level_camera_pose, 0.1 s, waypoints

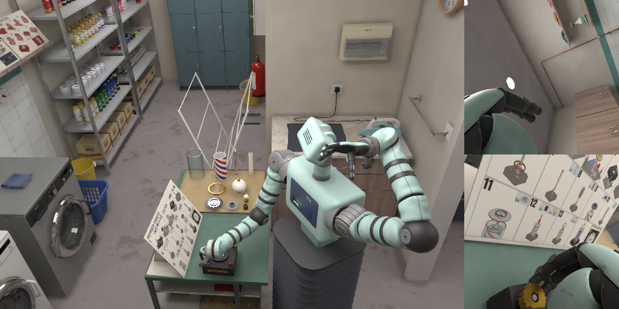R -202 1404 1137, 0 100 0, -52 0 86, 22, tips 13 21 104, 21 56 105, 4 56 106. L 259 629 821, -51 21 -84, 81 44 -38, 81, tips 13 10 103, 18 -89 104, 3 -90 105. Base. Camera 2340, -3 57 82, 100 6 0
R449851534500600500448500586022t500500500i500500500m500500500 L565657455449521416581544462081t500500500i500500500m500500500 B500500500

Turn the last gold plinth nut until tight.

R449851534500600501448499586027t500497500i500503500m500503500 B501500500
